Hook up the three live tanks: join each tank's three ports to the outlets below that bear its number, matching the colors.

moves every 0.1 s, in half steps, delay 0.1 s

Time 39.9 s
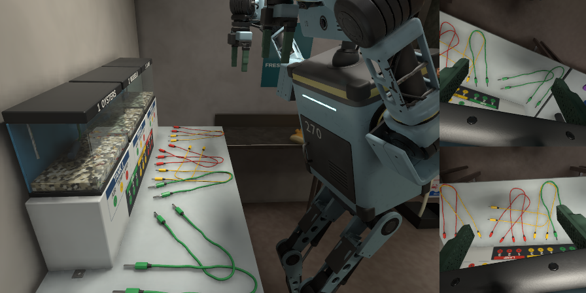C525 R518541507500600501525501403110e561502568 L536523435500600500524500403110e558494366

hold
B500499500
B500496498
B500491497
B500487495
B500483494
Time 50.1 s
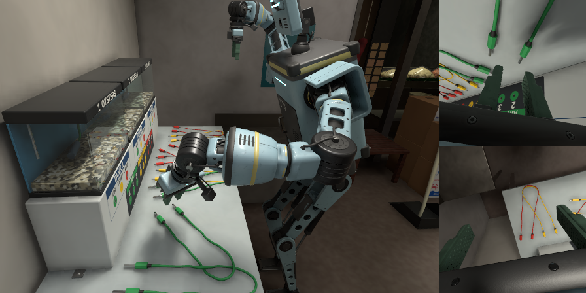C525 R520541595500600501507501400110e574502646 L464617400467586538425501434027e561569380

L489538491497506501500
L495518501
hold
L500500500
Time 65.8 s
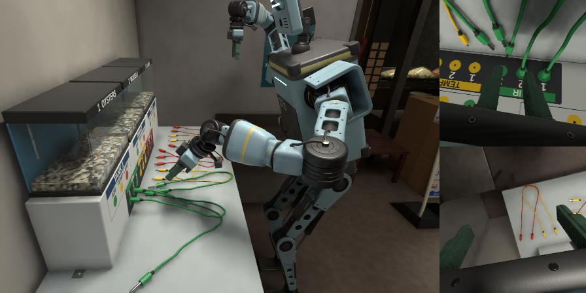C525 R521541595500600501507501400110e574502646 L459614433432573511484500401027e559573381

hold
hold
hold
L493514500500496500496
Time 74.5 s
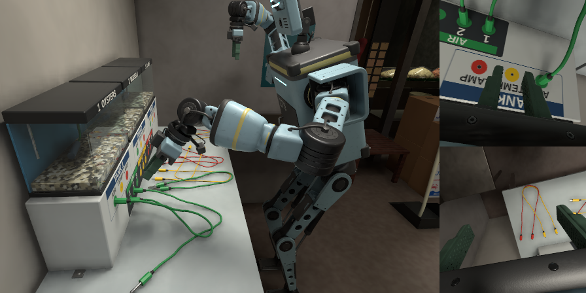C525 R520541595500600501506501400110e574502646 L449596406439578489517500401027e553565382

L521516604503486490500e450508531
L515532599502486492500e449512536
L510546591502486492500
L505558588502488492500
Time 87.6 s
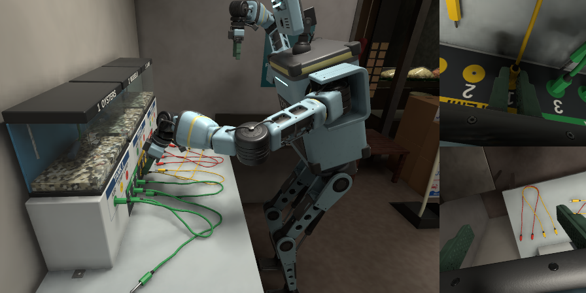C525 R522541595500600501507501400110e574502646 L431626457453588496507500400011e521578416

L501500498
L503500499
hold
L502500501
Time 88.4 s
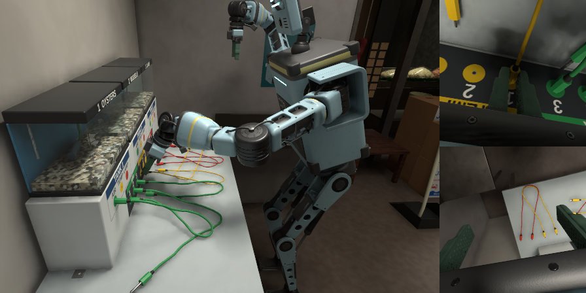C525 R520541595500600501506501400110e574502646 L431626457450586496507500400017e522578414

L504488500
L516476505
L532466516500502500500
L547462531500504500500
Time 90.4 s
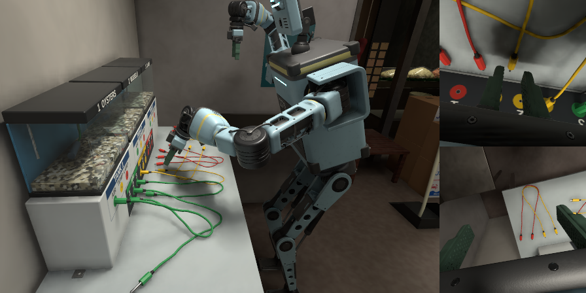C525 R520541595500600501507501400110e574502646 L446629477450587499502500400024e522583418

L482532499500500500497
L488518500
L494510499
hold
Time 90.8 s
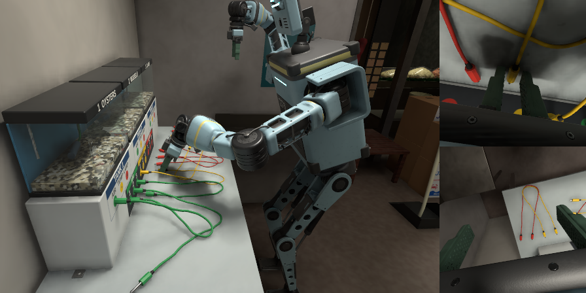C525 R520541595500600501507501400110e574502646 L443635477450587499502500400021e521584420

hold
L500500500500500500479
hold
hold
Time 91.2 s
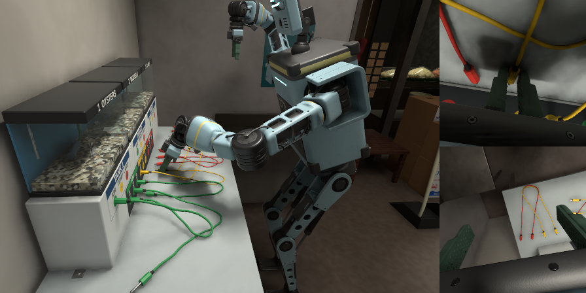C525 R520541595500600501507501400110e574502646 L442635477450587499502500400012e521585420

hold
L502496501
L509484501
L517468494
L522450474e509472464
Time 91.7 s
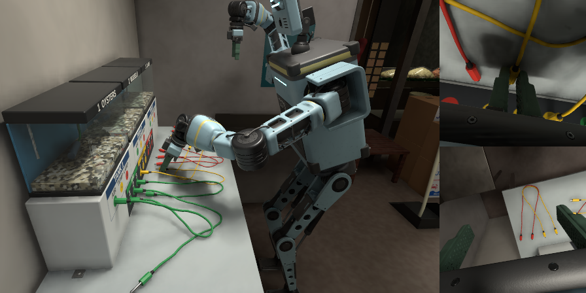C525 R520541595500600501507501400110e574502646 L444633477450587499502500400011e522584419

L522438450500498500500e517464450
L516436428e527464442
L511442414e533468438
L506444406e537468440
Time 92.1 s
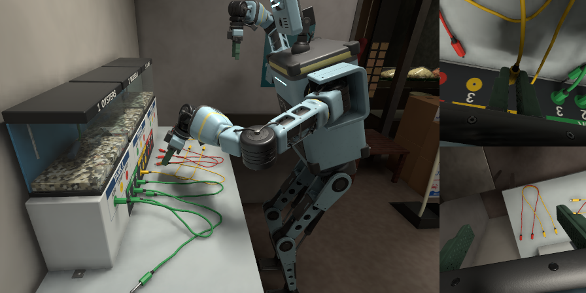C525 R520541595500600501507501400110e574502646 L448618462450586498503500400011e528576406

L506448406501498498500e540468447
L504446405e541468450
L506450406500498500500e540470454
L506450406
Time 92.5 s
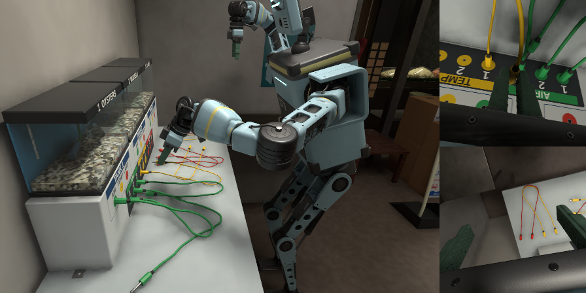C525 R520541595500600501507501400110e575502646 L449609444450587498504500400011e534571397

L504446405500498500500
L501460402498498499500
L497470397
L494484395500498500500
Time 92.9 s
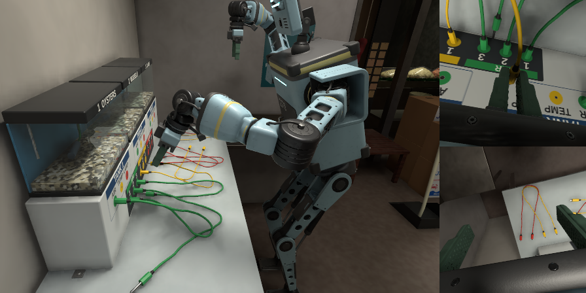C525 R520541595500600501506501400110e574502646 L449599423450587497505500400011e543565389

L489498399500496500500
L483518417
L480530442e503502499
L481536468
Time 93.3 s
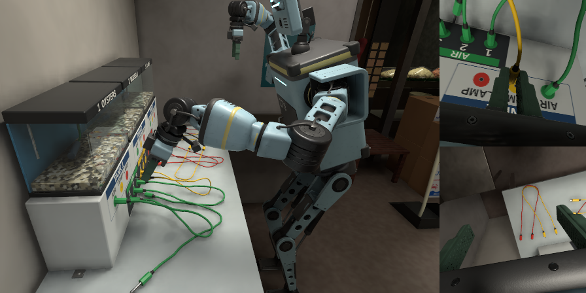C525 R520541594500600501507501400110e574502646 L447600403451587497507500400011e548565385

L485534487
L492524498
hold
hold
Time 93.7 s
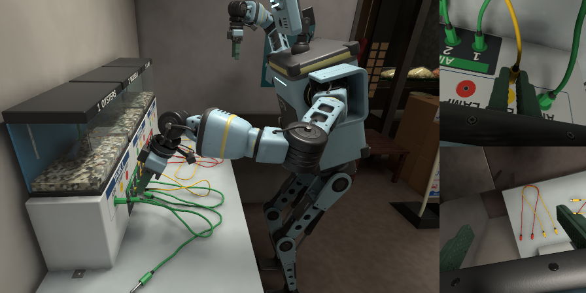C525 R520541595500600501507501400110e574502646 L444606400450587496507500400011e547566386

L491494499
L482488499
L477488500
L479492500
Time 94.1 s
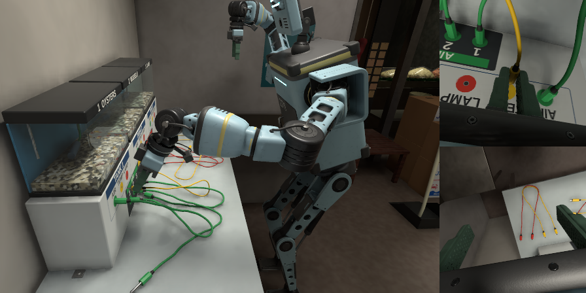C525 R520541595500600501507501400110e574502646 L441604400451587496507500400011e545566387

L482496499
L485498498
L483500497
L480500498
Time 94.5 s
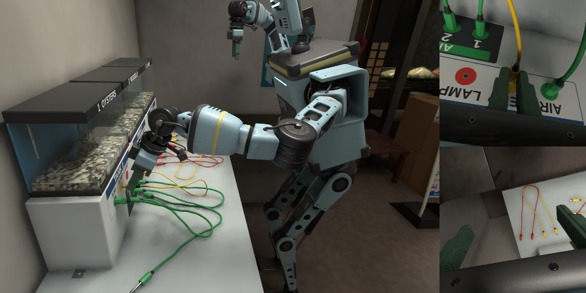C525 R520541595500600501507501400110e574502646 L438603400451587496507500400011e541566390

L480500498
L478500499
L473500498
L471500497
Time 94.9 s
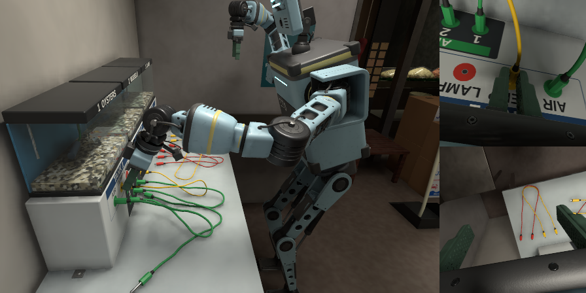C525 R521541595500600501507501400110e574502646 L435603399452588497507500400011e537566393

hold
L474500497
L488500497
L498500499
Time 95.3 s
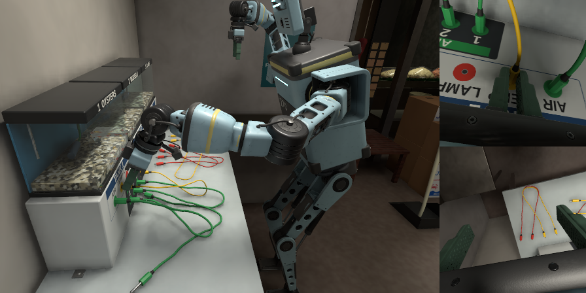C525 R521541595500600501507501400110e574502646 L435603399453588497507500400011e537565394

L500500500
hold
hold
hold
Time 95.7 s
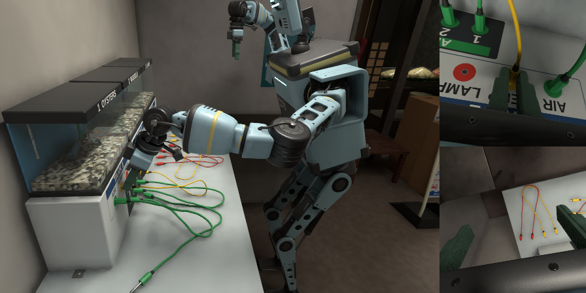C525 R520541595500600501506501400110e574502646 L435603399451587496507500400011e538566392

L499500502502500501516
hold
hold
hold
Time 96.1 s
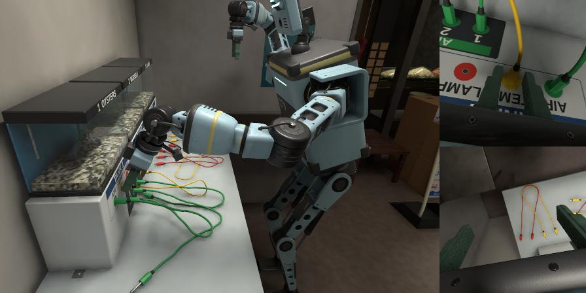C525 R520541595500600501506501400110e574502646 L435603400451587497507500400027e539566392

L503498499
L509486501
L517474507
L525464528500498500500
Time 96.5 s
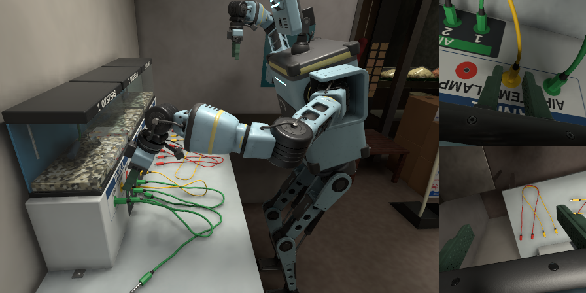C525 R520541595500600501507501400110e574502646 L437601400451587497507500400027e539566391

L529464554e510484490
L522480577500496500500e501488498
L515502594500494500500
L509516600500494500500
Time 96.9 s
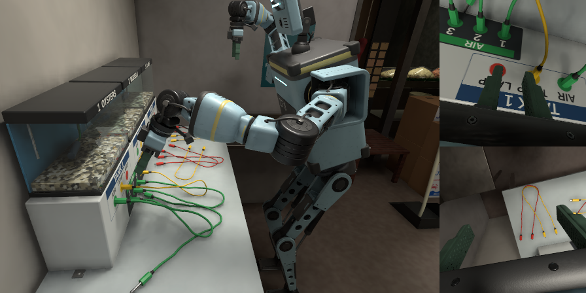C525 R521541595500600501507501400110e574502646 L442596413450587495510500400027e541563389

L507522601500494500500
L505524600500494500500
L506526598500494500500
L504528597500494500500e461512540
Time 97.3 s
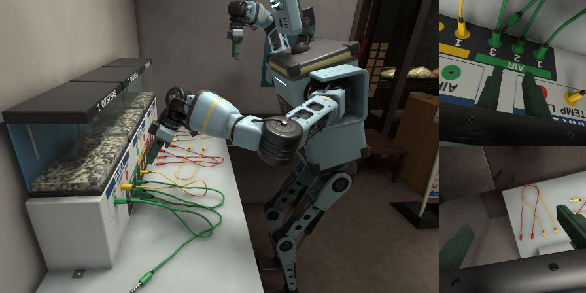C525 R520541595500600501507501400110e574502646 L444601438451587493515500401027e533567397

L504530597500496500500e461512544
L504530597500496500500e459516550
L504530597500494500500e459518555
L506530598500494500500e461518560
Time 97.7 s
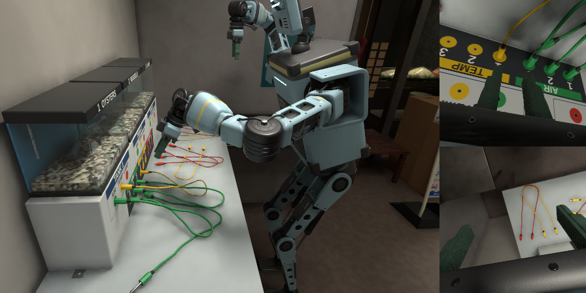C525 R520541595500600501507501400110e574502646 L445608459451587490519500402027e524570408

L505528595500494500500e463518564
L505528595500494500500e464518570
L505532595500494500500e467520573
L501532591e471518574
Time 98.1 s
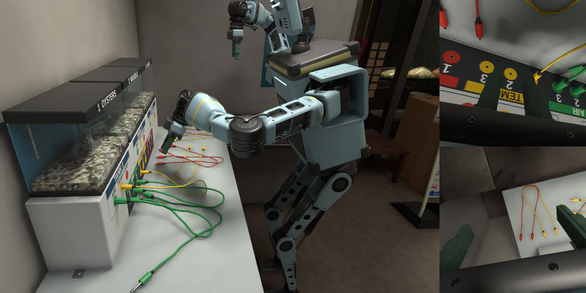C525 R520541595500600501507501400110e574502646 L446614478452587488523500403027e518573419

L497536577500496500500e478518566
L493534549e487516546
L490530522e497512526
L493516505
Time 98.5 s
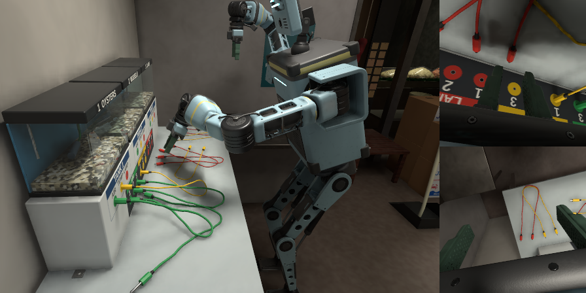C525 R520541595500600501507501400110e574502646 L445621492452587487526500403027e513577433

hold
L500502500
hold
L498502499
L495512497
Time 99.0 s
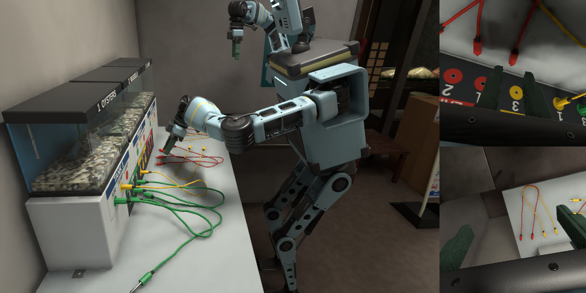C525 R520541595500600501507501400110e574502646 L445623492452587487526500403027e513578434

L489526496499498502497
L481540496
L478548494500498500500
L478542494
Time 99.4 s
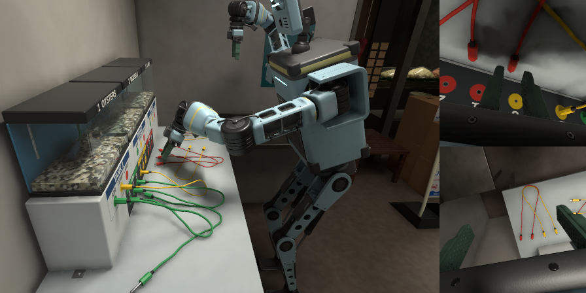C525 R520541595500600501507501400110e574502646 L441629491452587486527500404024e514580436

L484530495
L490518497
L496510500500500500497
L498504499500500500497
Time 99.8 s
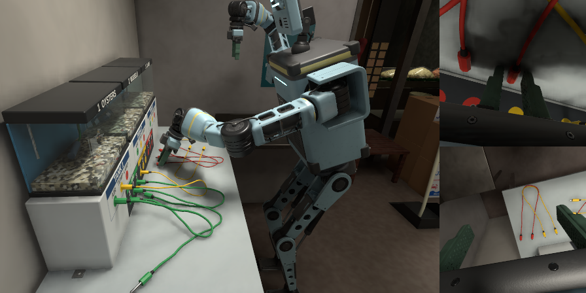C525 R520541595500600501507501400110e575502646 L438635490452587486527500404024e514583438

L500500500
L500500500500500500479
hold
hold
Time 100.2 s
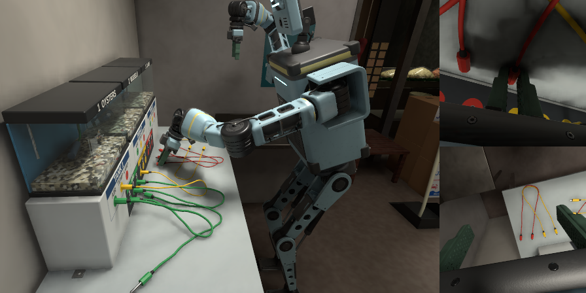C525 R520541595500600501507501400110e575502646 L438635490452587486527500404013e514583438

hold
L500496500
L509484501
L515468497
L520452477500502500500e503476458
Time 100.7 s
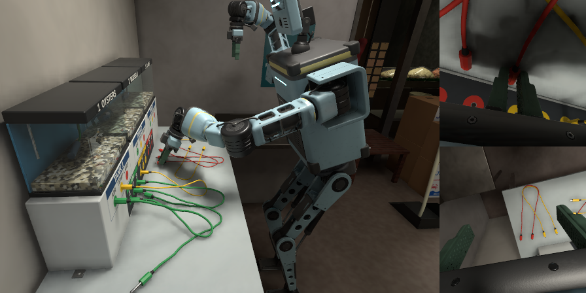C525 R520541595500600501507501400110e574502646 L440633490452587486527500404013e514583438

L521440452500504500500e509470436
L517444427500506500500e520472421
L510452411500506500500e528474419
L505456404501506498500e533476420
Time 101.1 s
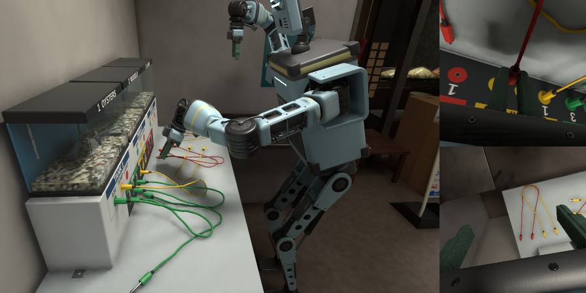C525 R520541595500600501507501400110e575502646 L443620476451586488523500403013e518576421

L503458403501508498500e538476423
L505460404500508500500e541476429
L505456404500508500500e542474434
L505458404500508500500e544476440
